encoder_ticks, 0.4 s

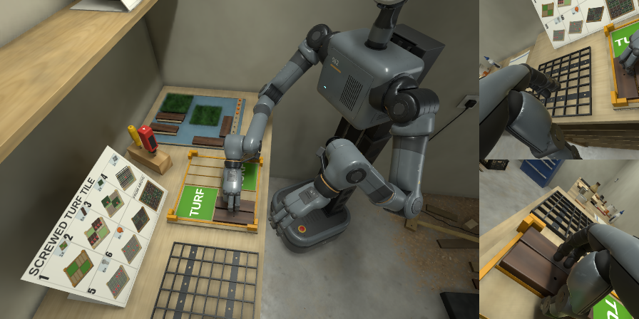R joints 39 12 -47 82 44 -49 -10, 593 122 908, 10 17 -98, 46 87 20, 55, tips 17 11 123, 27 82 125, 6 83 124, -13 40 67. L joints 7 37 6 134 34 -100 23, 495 321 1093, 0 0 -100, -100 0 0, 96, tips 17 13 122, 29 -106 123, 6 -107 125, -18 -107 121. Torso joints 735. Base. Camera 753 559 1726, -24 -59 -77, -93 38 0
2486,2189,1515,2978,2551,1487,1930,55,17,11,123,27,82,125,6,83,124,-13,40,67,2130,2465,2118,3573,2435,912,2305,96,17,13,122,29,-106,123,6,-107,125,-18,-107,121,735,0,0,2048

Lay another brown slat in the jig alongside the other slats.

2547,2208,1537,2929,2618,1431,1895,55,17,12,123,26,82,125,6,83,124,-13,40,66,2131,2465,2118,3572,2435,912,2305,96,17,13,122,29,-106,123,6,-107,125,-18,-107,121,735,0,0,2048
